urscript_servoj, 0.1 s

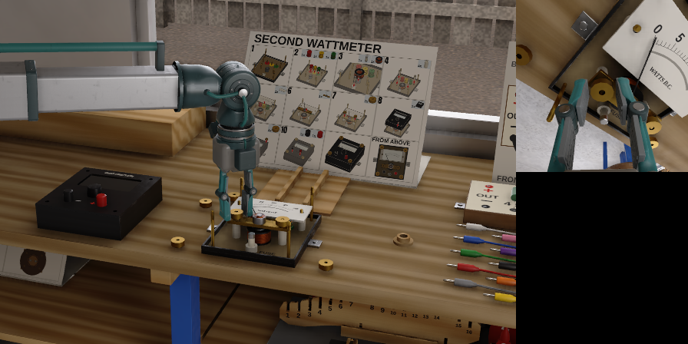R joints -30 87 205 205 0 -87 -101, 804 430 64, 0 0 -100, 76 64 0, 30. Torso joints 607. Base. Camera 1167 -916 702, -22 90 -38, 97 24 1
servoj([-0.5174, 1.5181, 0.205, 0.205, 0.0043, -1.5211, -1.7541])
rq_move(176)
set_torso([0.607])
set_base([0.000, 0.000, 0.0000])

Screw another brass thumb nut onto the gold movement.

servoj([-0.5165, 1.5180, 0.205, 0.205, 0.0080, -1.5174, -2.4098])
rq_move(221)
